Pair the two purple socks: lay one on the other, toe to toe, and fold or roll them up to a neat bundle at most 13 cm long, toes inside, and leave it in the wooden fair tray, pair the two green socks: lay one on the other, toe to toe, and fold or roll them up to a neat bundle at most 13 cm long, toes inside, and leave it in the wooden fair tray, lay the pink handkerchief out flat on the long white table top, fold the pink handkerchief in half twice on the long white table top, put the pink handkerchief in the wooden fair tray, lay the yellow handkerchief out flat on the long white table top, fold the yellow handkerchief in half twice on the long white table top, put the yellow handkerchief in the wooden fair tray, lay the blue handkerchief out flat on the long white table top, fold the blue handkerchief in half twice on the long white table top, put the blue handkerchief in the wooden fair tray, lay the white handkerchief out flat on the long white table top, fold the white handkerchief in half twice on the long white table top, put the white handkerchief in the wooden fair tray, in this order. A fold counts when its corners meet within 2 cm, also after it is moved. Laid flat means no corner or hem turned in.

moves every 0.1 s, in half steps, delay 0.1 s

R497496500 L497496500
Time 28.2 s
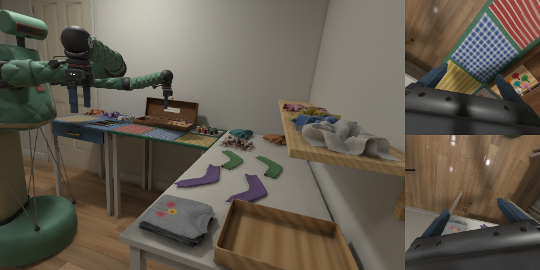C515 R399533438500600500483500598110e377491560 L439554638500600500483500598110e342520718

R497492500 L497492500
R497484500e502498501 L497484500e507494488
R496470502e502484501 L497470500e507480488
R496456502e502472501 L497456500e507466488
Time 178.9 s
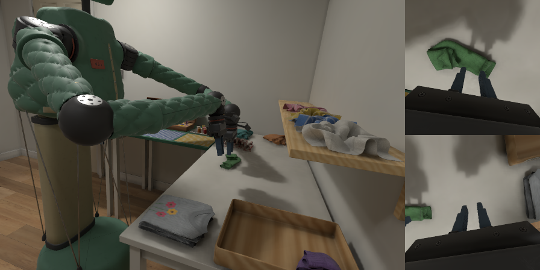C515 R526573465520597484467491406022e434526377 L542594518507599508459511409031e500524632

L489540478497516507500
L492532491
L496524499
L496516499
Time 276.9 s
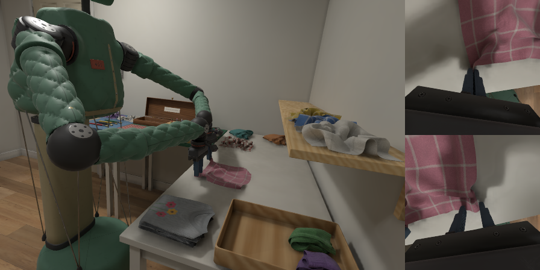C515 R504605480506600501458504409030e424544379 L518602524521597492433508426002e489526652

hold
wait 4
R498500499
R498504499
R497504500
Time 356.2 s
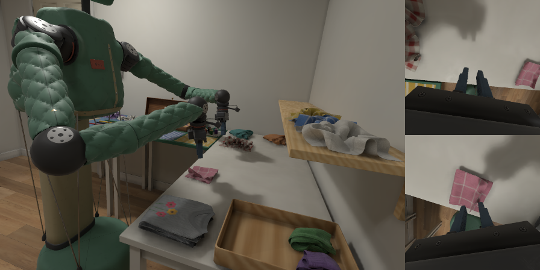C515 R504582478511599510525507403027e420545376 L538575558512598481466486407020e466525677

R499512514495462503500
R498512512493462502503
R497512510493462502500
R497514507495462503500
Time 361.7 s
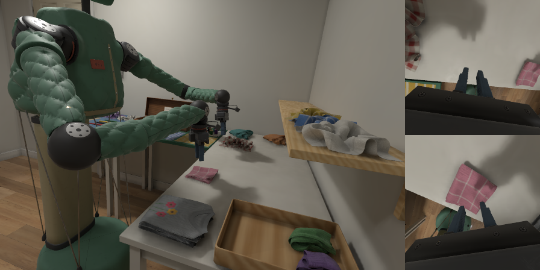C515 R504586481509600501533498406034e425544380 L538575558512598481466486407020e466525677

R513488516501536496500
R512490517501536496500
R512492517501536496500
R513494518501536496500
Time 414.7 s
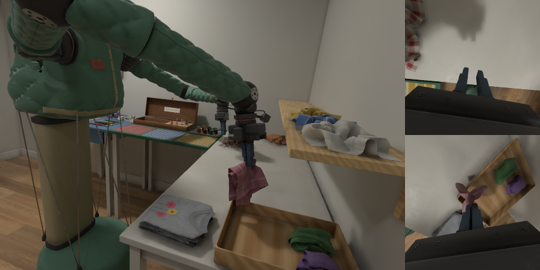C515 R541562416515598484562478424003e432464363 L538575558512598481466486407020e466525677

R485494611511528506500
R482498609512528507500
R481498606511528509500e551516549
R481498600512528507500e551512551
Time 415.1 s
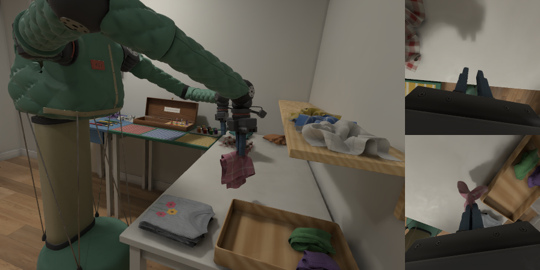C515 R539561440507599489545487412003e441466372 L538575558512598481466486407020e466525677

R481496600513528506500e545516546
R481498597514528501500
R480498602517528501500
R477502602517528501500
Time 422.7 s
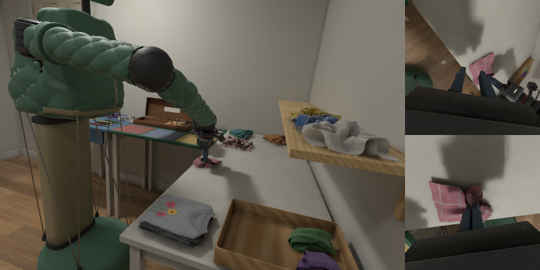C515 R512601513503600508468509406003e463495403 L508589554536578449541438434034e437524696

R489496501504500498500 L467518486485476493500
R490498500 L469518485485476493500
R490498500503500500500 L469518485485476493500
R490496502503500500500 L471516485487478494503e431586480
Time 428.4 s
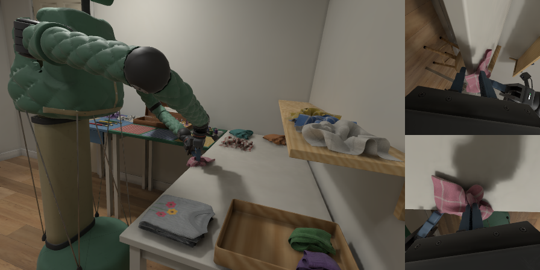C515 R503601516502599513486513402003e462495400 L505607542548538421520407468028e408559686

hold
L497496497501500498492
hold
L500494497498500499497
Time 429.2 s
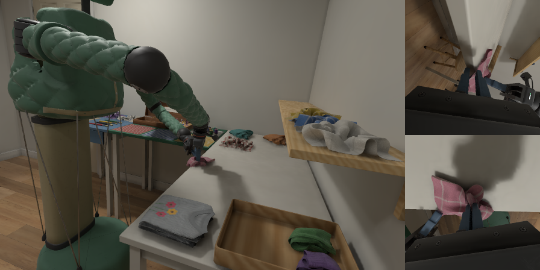C515 R503601516502599513486513402003e462495400 L504607542547538421520408467014e407559686

hold
hold
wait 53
L501492496498498499500
L498490496
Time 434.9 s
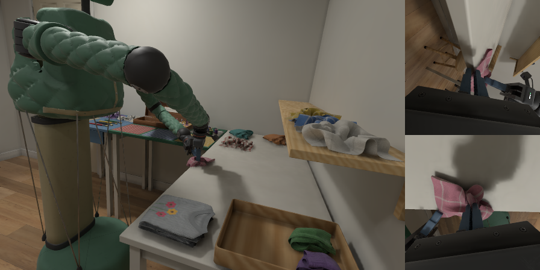C515 R503601516502599513486513402003e462495400 L504607542548538421520408467008e406559686

hold
L498492499498500499495
hold
L500494497
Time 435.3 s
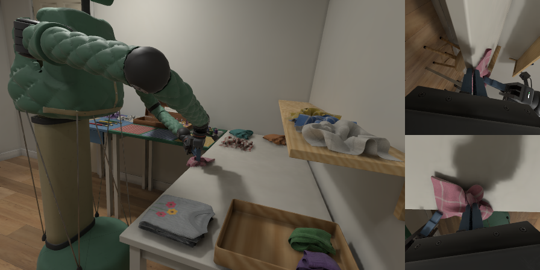C515 R503601516502599513486513402003e462495400 L504606542548538421520407468002e406559686

hold
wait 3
R498496499501500498510 L498496499
R500494497501500498520 L494496501503500500500
R501492496 L494494501
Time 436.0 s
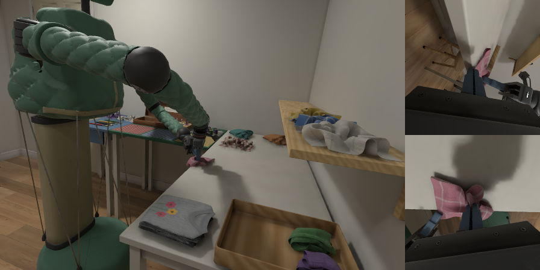C515 R503601516502599513486513402005e462495400 L504606542548537421520407468002e406560686

R501490496502500501511 L494490501504500501500
R501488496 L494486501
R503484493501500498500 L496484499503500503500
R503476484501494493500 L498480499508498506500
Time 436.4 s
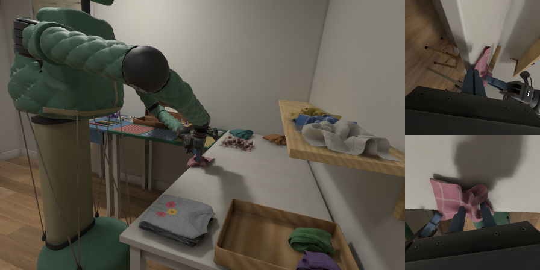C515 R504599515502599514486514402034e461494399 L503605542548540422520408466002e405559686

R500466474499488489500 L501472498514498508500e518502494
R497454462499486489500 L507458495517498508500e529500493
R496446453500484487500 L511448493517496511500e540500491
R496446448500484487500 L513442490517496511500e547500489
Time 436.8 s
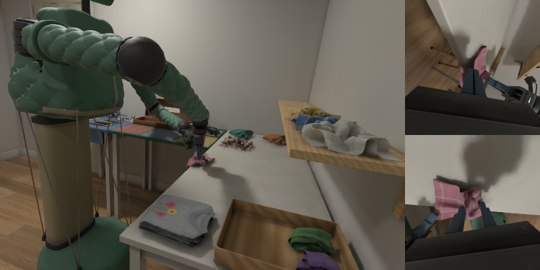C515 R504592509508599514495515401034e457487391 L504598542546550427526413458002e408560685

R493450448498484486500 L516438490515496510500e554498487
R496454448497480485500 L519436489514496508500
R497462449498476483500e470466461 L521436486514494508500
R502466450498474483500 L527434483511492509500
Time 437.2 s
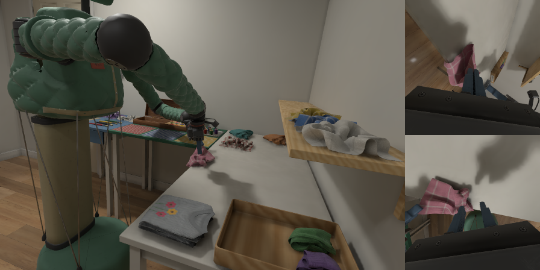C515 R504583500515598515507514401034e452481383 L508587540545559433533419451002e415560683

R501468447498474483500 L530430478511492509500e573516461
R501470447497474482500 L534430476511492509500e584516457
R503470448497474482500 L536426475512494507500
R503472451498474483500 L536426475512494507500
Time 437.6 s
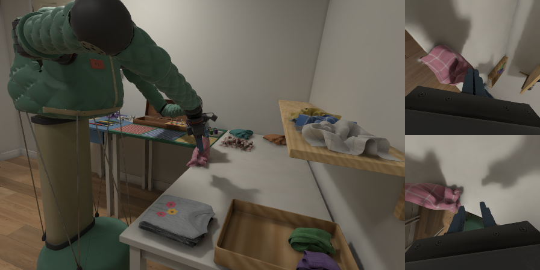C515 R505577489525595517527510404034e444474374 L514574536545567441541426447002e429562676

R502476453498474483500e462484464 L534426476511492509500
R501482457497474482500e467486471 L532428477509492508500
R503484461498474480500e465490470 L529430477509492508500
R502490466502478481500e462502467 L525432479508492506500
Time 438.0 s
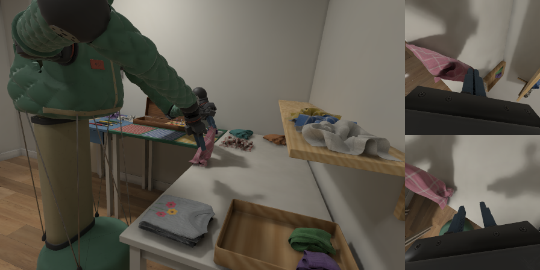C515 R506572478534592521548502412034e433469364 L523558531543575450548434443002e450563662

R502492468505482481503e459510465 L522434479508494506500
R500492472506482479500e458518466 L519436479506494505500
R500492474506482479500e461520471 L519436479506494505500
R499492476506484479500e460518470 L516436480506494505500
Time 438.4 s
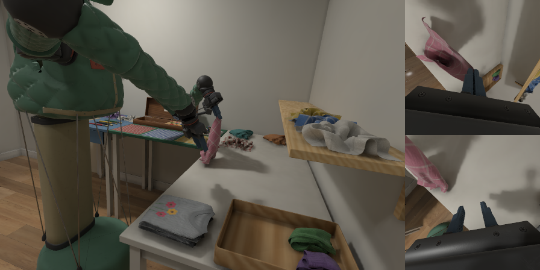C515 R507571472543585529560497420037e424472356 L528544526542579456554439442002e464560652

R500492477506484479500e463520475 L516438480506496505500
R501494480506484479500e465520477 L515438481506494505500
R501492483506484479503e468518479 L515438481505494504500
R497494485506484479500e468518479 L512442482505494504500
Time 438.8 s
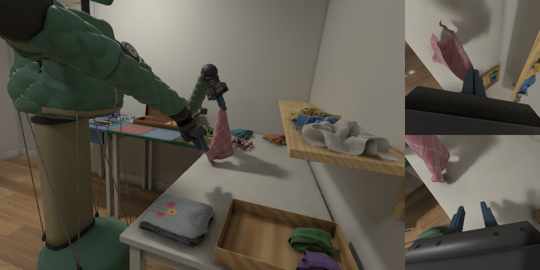C515 R507570468551577539568491428037e415476350 L532532522541582461559443442002e476555641

R497494487508484481500 L509446482503496505500
R498496493504490488500 L504464488502496504500
L503482497502498501500
hold
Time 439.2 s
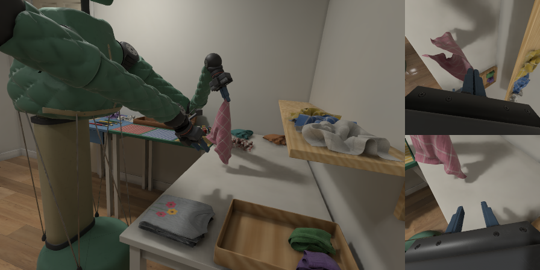C515 R508569465555570546573486434040e410478347 L534523519539584464562446443002e482552635

hold
hold
hold
hold
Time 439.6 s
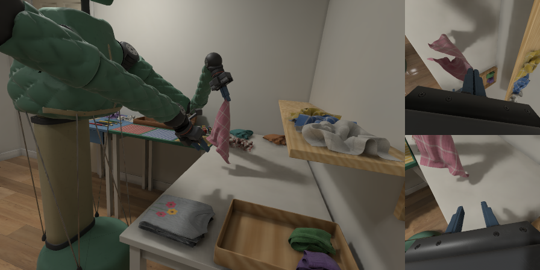C515 R507569465555570546573485434040e409478347 L534523519539585464562447442002e483552635

hold
hold
R499498504 L497498503
hold
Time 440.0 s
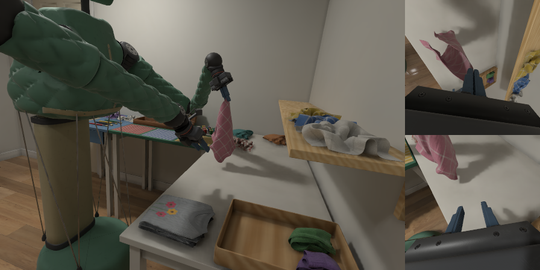C515 R508569465555570546573486434040e409478347 L534523519539585464562447442002e483552635

R499498502
L497496500
hold
hold
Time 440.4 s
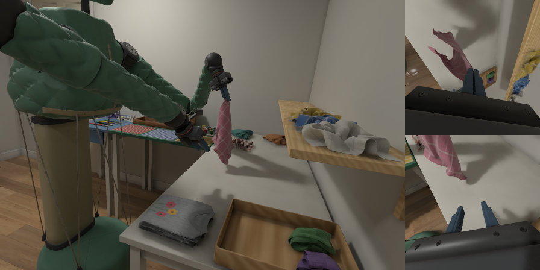C515 R508569465555570546573486434040e410478347 L534523520539585464562447442002e483552635

hold
hold
hold
hold
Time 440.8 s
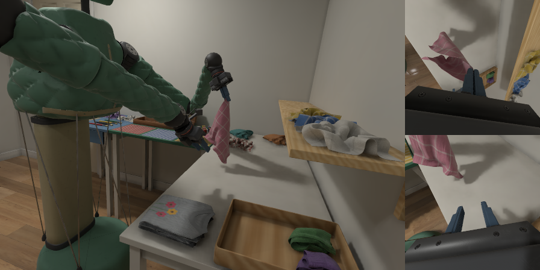C515 R508569465555570546573486434040e410478347 L534523520539585464562447442002e483552635

hold
hold
hold
hold
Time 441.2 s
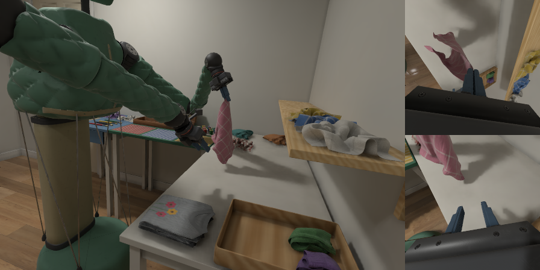C515 R508569465555570546573486434040e410478347 L534523520539585464562447442002e483552635

hold
hold
hold
hold
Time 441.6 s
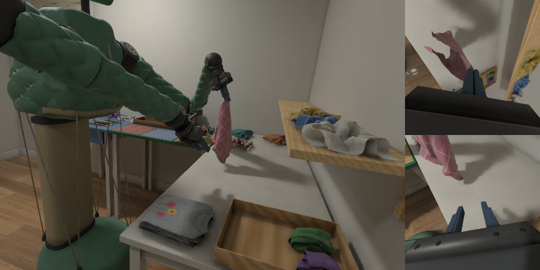C515 R508569465555570546573486434040e410478347 L534523520539585464562447442002e483552635

hold
hold
hold
hold
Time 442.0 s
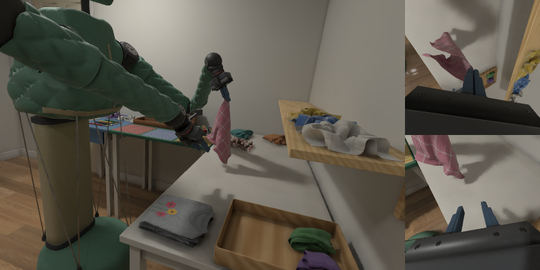C515 R508569465555570546573486434040e410478347 L534523520539585464562447442002e483552635

hold
hold
hold
hold
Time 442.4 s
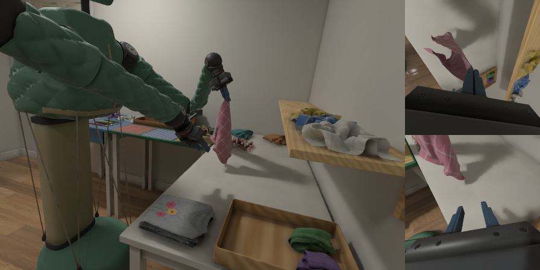C515 R508569465555570546573486434040e410478347 L534523520539585464562447442002e483552635

hold
hold
hold
hold
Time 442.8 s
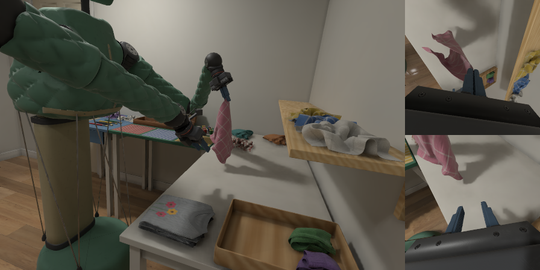C515 R508569465555570546573486434040e410478347 L534523520539585464562447442002e483552635

hold
hold
hold
hold
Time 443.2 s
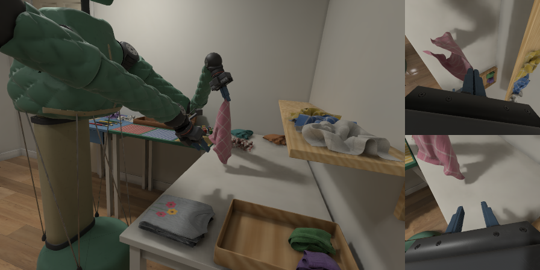C515 R508569465555570546573486434040e410478347 L534523520539585464562447442002e483552635

hold
hold
hold
hold
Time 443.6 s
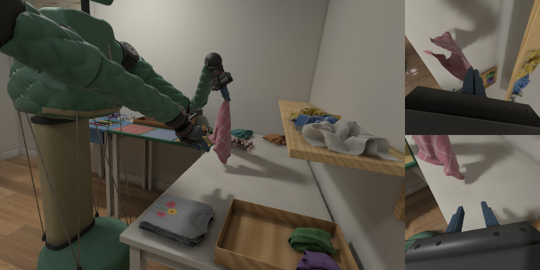C515 R508569465555570546573486434040e410478347 L534523520539585464562447442002e483552635

hold
hold
hold
hold
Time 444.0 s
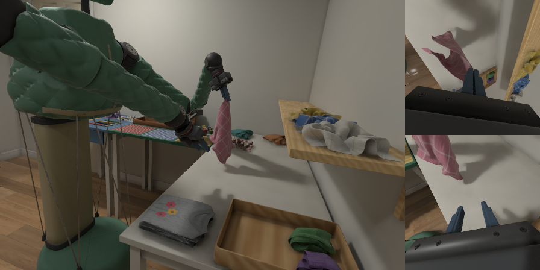C515 R508569465555570546573486434040e410478347 L534523520539585464562447442002e483552635

hold
hold
hold
hold
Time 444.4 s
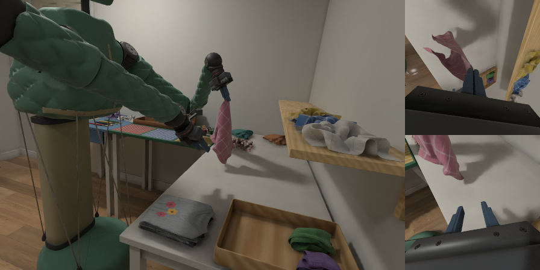C515 R508569465555570546573486434040e410478347 L534523520539585464562447442002e483552635

hold
hold
hold
hold
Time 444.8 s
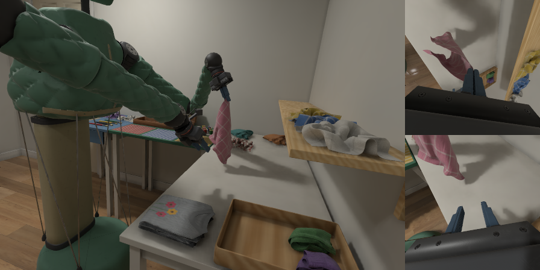C515 R508569465555570546573486434040e410478347 L534523520539585464562447442002e483552635

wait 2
R497498503 L498496499
R492496514502512501500 L503494490500496500500e513490490
R487496526502524504500 L508492481500490500500e523480485
R483496530503528505500 L510492478502486501500e526476480
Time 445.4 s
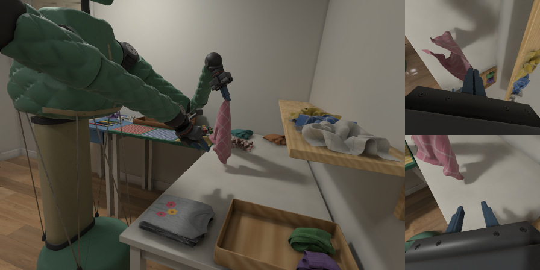C515 R507569466556570544571486431040e410481347 L535523519540585464563447443002e483551635

R485494531503530505500 L510492478500486503500e526478477
R486494530503530505500 L509492476499488502500e525478479
R489494530502530504500 L509492476500488500500e525478479
R489492530502530504500 L509492476500488500500e524478476
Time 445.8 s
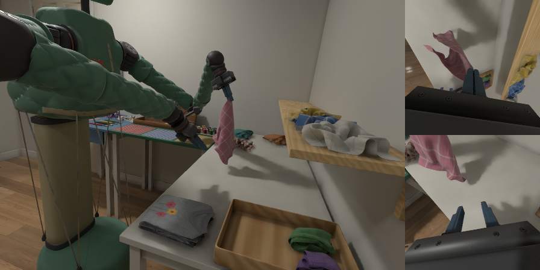C515 R505569472562571534556491417040e412492349 L537522514542585469568448449002e489546631

R490494528502530504500 L508494478502488501500e523480478
R494498526503530505500 L506496479502488501500e523480478
R499496527502530504500 L508496478500488500500e522480476
R500498526503528503500 L506496477499490502500e520480478
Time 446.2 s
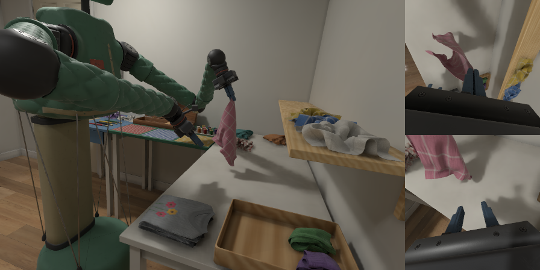C515 R503568478565573521536494407040e419499355 L540521509544586473573448455002e493541628

R501496524503526500500 L503496477499490502500e519480479
R501498524503524500500 L503496477500490500500e519480479
R501498524500524500503 L503496477500492500500e517482475
R504498524500524500500 L503496477500492500500e515488471
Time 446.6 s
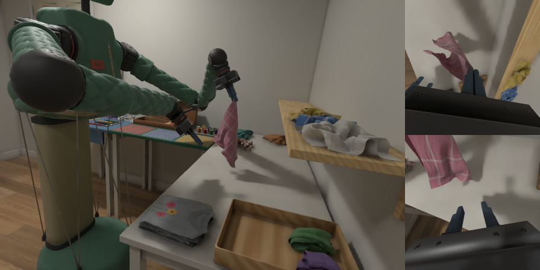C515 R504568484567574508516497401040e428506364 L541521503546586477577449461002e498535623

R504498524503524500500 L503498477500492500500
R502498522503524500500 L503498477500490500500
R502496522501524498500 L502496476500490500500
R502498522501524498500 L500496477502492501500
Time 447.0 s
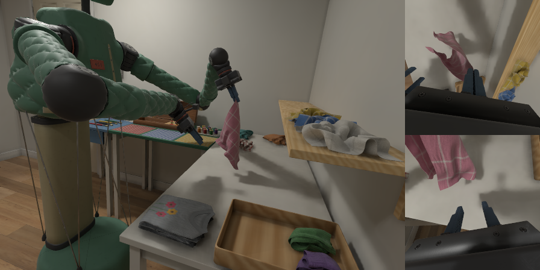C515 R505568489568574497498498400043e436512372 L543521499547586480579449467002e501535617

R504498524503524500500 L502498476502492501500
R504496524502524501500e533520545 L500498474500490500500e512492469
R502498522502524501500e533518545 L499498476500490500500e514484476
R502498522501524498500 L499496479500492500500
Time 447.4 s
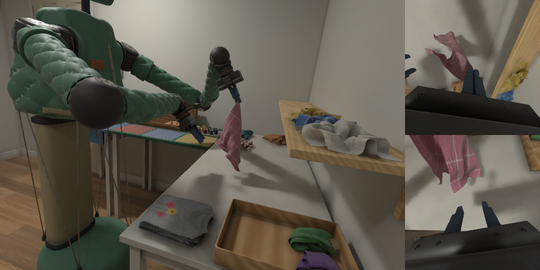C515 R507568494566574487481499402043e443516381 L543522494548586484582450472002e503533612

R504498521501522498500 L499498479500492500500
R503496513500514500500 L497496485
R500496503500506500500
hold
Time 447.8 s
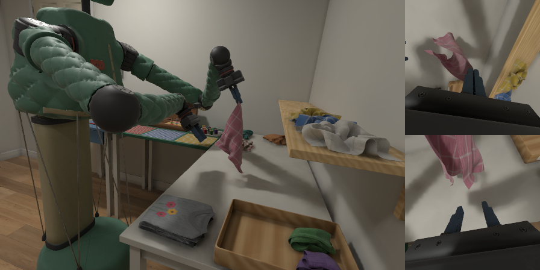C515 R508568497564574479469500405043e446520387 L544522490548586486583450475002e504533608

hold
R496498499 L498496499
hold
hold
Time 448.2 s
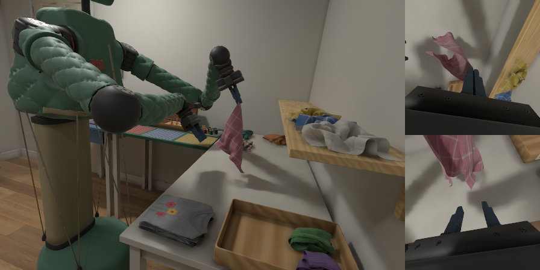C515 R507568497564574479468500405043e446520387 L544522490548586486583450475002e504533608

R497498497 L498496496
hold
L497496497
hold
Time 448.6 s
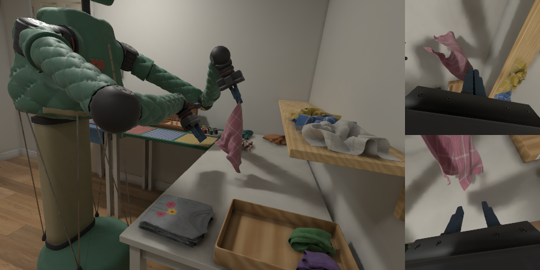C515 R507568497564574479468500405043e446520387 L544522490548586486583450475002e504533608

hold
hold
hold
hold
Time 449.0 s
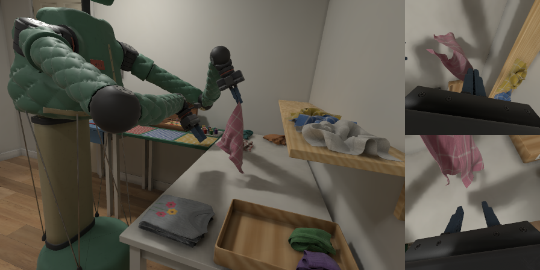C515 R507568497564574479468500405043e446520387 L544522490548586486583450475002e504533608

hold
hold
hold
hold
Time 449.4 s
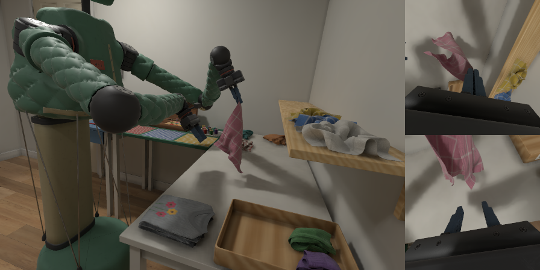C515 R507568497564574479468500405043e446520387 L544522490548586486583450475002e504533608

hold
hold
hold
hold
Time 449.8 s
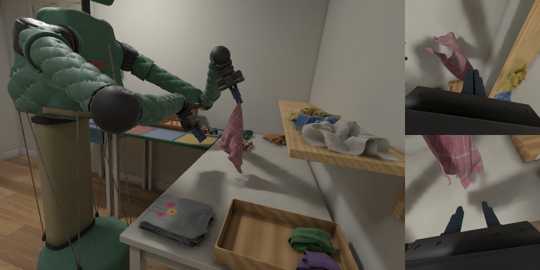C515 R507568497564574479468500405043e446520387 L544522490548586486583450475002e504533608

hold
hold
hold
hold
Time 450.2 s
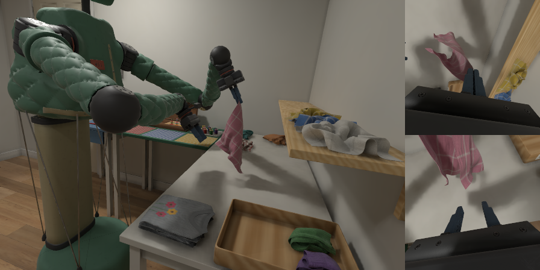C515 R507568497564574479468500405043e446520387 L544522490548586486583450475002e504533608

hold
hold
hold
hold
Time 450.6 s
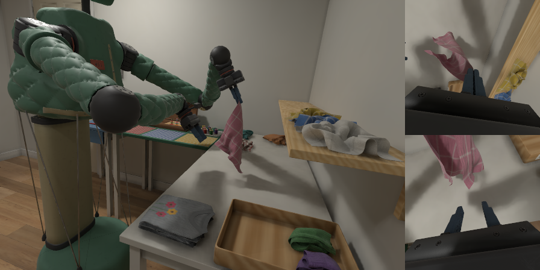C515 R507568497564574479468500405043e446520387 L544522490548586486583450475002e504533608

hold
hold
hold
hold
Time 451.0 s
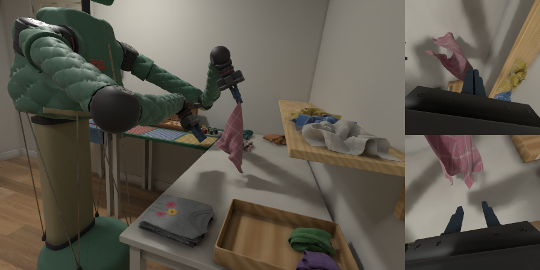C515 R507568497564574479468500405043e446520387 L544522490548586486583450475002e504533608

hold
hold
hold
hold
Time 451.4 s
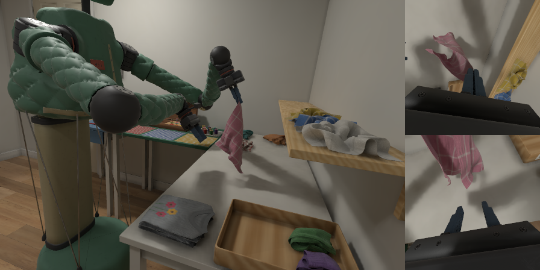C515 R507568497564574479468500405043e446520387 L544522490548586486583450475002e504533608

hold
R508498499492506504500e525472520
R518500499482514509497e553442543
R526498500478518511500e561432555
